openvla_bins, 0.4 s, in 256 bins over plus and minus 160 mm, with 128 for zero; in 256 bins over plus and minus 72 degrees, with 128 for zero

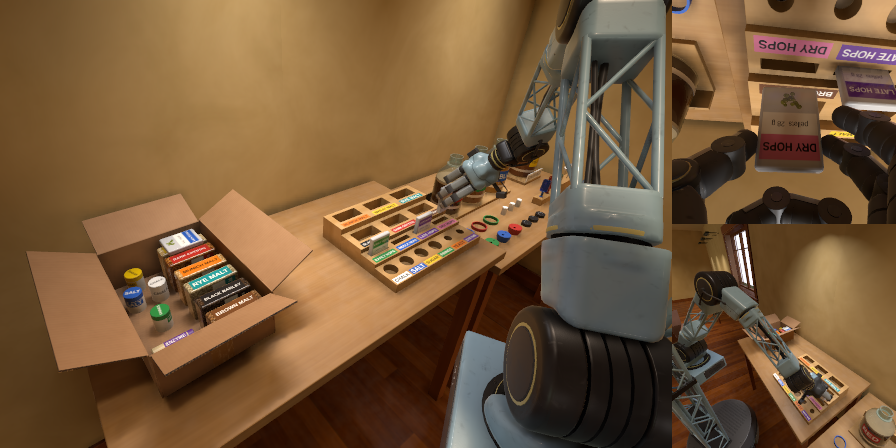R 366 -107 1144, -48 39 79, -73 32 -60, 57, tips 0 -36 176, 30 52 178, 0 44 179, -30 -25 119. Base. Camera 667, 5 -84 -54

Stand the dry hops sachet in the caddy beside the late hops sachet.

127 143 137 129 132 131 70 128 128 128 128 128 128 128 128 128 128 128 128 128 128 128
